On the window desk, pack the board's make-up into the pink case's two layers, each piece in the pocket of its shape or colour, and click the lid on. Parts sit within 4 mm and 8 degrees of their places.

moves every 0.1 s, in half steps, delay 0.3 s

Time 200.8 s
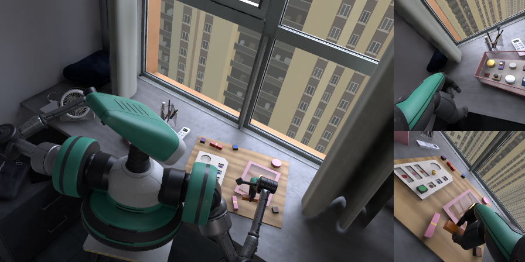C542 R592791476497600493513507599007t515531625i515561626m506545564r490541558l479541552e571770382 L429754537500600500499500400023t515479624i515427626m507456574r490460566l478461560e361726464

R418498574494508504500e519512588
R418500574494508504500e509514593
R418504574494508506500e497516596
R418508572494508506500e482518597
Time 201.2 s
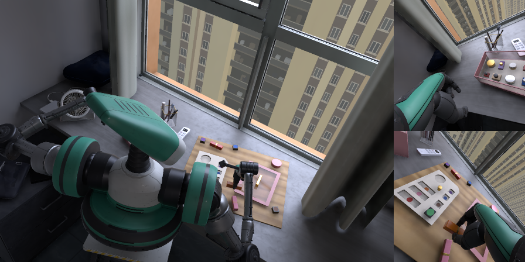C542 R575790491493599488519513597007t515531625i515561626m506545564r490541558l479541552e576773398 L429754537500600500499500400023t515479624i515427626m507456574r490460566l478461560e361726464

R418512572494508506500
R422516568496508506500
R431520561496506506500
R448526546498504504500
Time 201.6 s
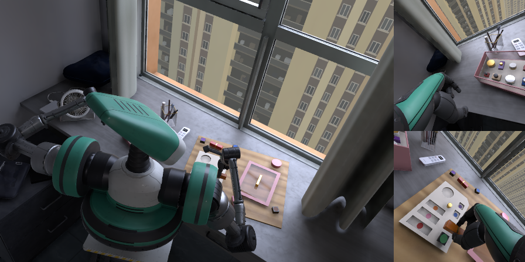C542 R558791506490598483523519595007t515531625i515561626m506545564r490541558l479541552e574776418 L429754537500600500499500400023t515479624i515427626m507456574r490460566l478461560e361726464

R470530528498502502500
R487526511500502502500
R496514504
hold
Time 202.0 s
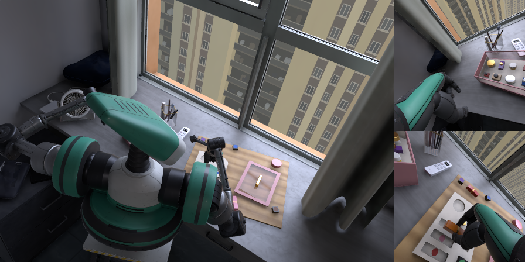C542 R546796517487597480526523594007t515531625i515561626m506545564r490541558l479541552e568778429 L429754537500600500499500400023t515479624i515427626m507456574r490460566l478461560e361726464

hold
hold
R500504500500502498500
R502508500500504498500
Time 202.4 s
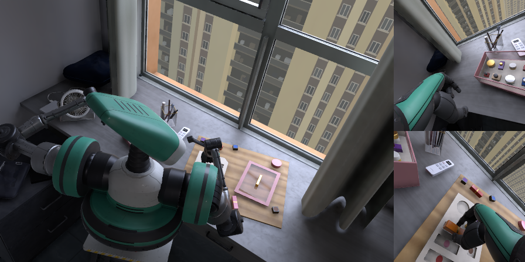C542 R544799518486597480527523594007t515531625i515561626m506545564r490541558l479541552e567778428 L429754537500600500499500400023t515479624i515427626m507456574r490460566l478461560e361726464

R502510500
R500508500
R502506500
R504502498498500498500
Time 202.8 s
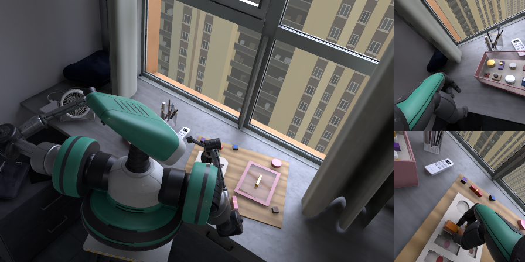C542 R545800518486597481529523593007t515531625i515561626m506545564r490541558l479541552e567778428 L429754537500600500499500400023t515479624i515427626m507456574r490460566l478461560e361726464

R504500498498498494500
R498500500497498490500
R496502500497498490500
R498502502497498492500
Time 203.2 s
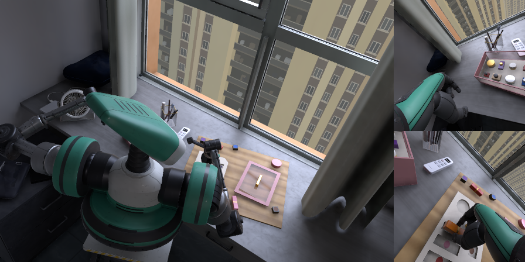C542 R545801518488597480529523593007t515531625i515561626m506545564r490541558l479541552e567778428 L429754537500600500499500400023t515479624i515427626m507456574r490460566l478461560e361726464

R500502504
R500500504502500498500
R498500498512500495500
R496500494523500492500
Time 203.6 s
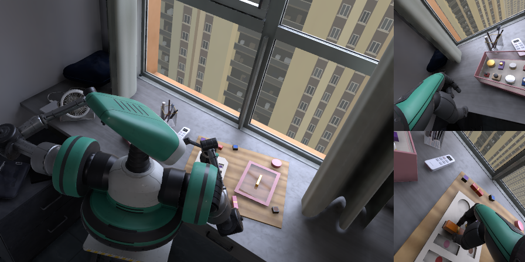C542 R545801518494597478529523593007t515531625i515561626m506545564r490541558l479541552e567778430 L429754537500600500499500400023t515479624i515427626m507456574r490460566l478461560e361726464

R497502492529500492500
R497502490527500492500
R497504492518500495500
R496504494510500497500
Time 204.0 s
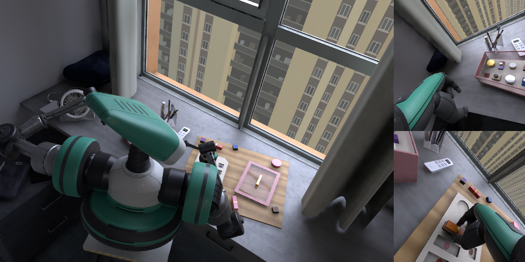C542 R545801518498600490530510595007t515531625i515561626m506545564r490541558l479541552e568779424 L429754537500600499499499400023t515479624i515427626m507456574r490460566l478461560e361726464

hold
hold
hold
Rt500506498i501493498r500501500
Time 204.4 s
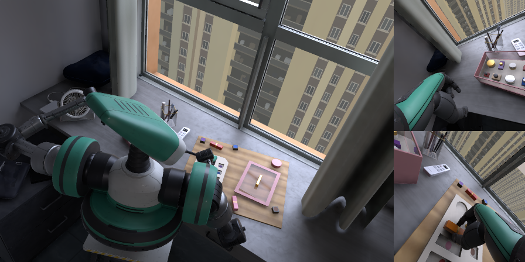C542 R544802517500600500530500595007t515531625i515561626m506545564r490541558l479541552e568779418 L429754537500600499499499400023t515479624i515427626m507456574r490460566l478461560e361726464

Rt500502499i500498499
Rt500499500i500501500r500499500
Rt500499500r500499500
Rt500498500i500502500
Rt500498500i499502500
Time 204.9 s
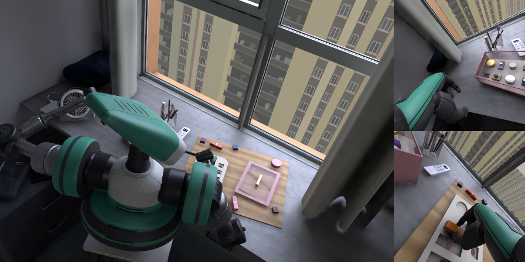C542 R544802517500600499530500595008t515530624i515562626m506545564r490542558l479541552e568779418 L429754537500600500499500400023t515479624i515427626m507456574r490460566l478461560e361726464

Rt500495500i499507500m500500502r500500501l500500501
Rt500491500i499510500m500499505r500500503l500500503
Rt500494500i500508499m500500504r500499504l500499503
Rm500499506l500499503
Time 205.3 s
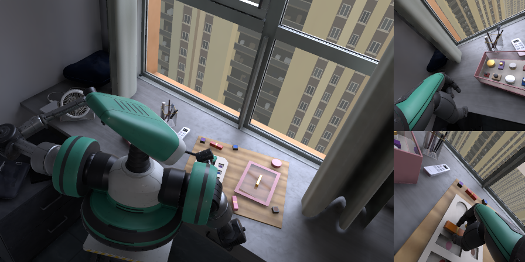C542 R544802517500600499530500595012t515528625i515564626m506545564r490541558l479541552e568779418 L429754537500600500499500400023t515479624i515427626m507456574r490460566l478461560e361726464

Rm500499505
Rr500500502l500500502
Rm500500502
Rr500500502l500500502
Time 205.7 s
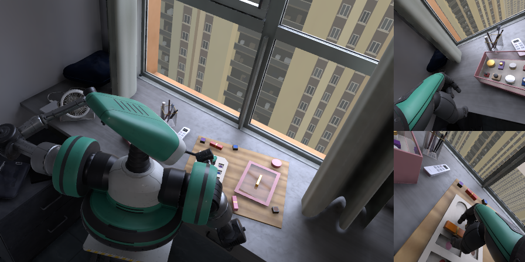C542 R544802517500600499530500595022t515521625i515573625m506544571r491540562l478540556e568779418 L429754537500600500499500400023t515479624i515427626m507456574r490460566l478461560e361726464

Rm500500501r500500502
hold
R500498500r499500502l501499501
R500484500
R504468502500498500500r500500501
R517462515500496500500
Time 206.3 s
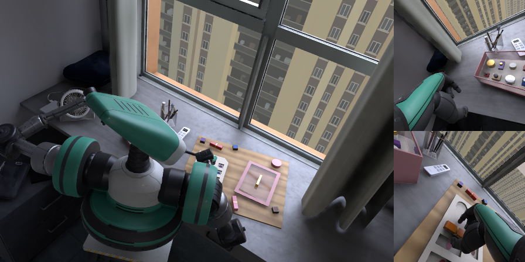C542 R544802517500600499530500595022t515521625i515573625m506543574r490540565l478540559e568779418 L429754537500600500499500400023t515479624i515427626m507456574r490460566l478461560e361726464

R532468533500492500500
R552474554500488500500
R567480567500484500500
R578484576500484500500
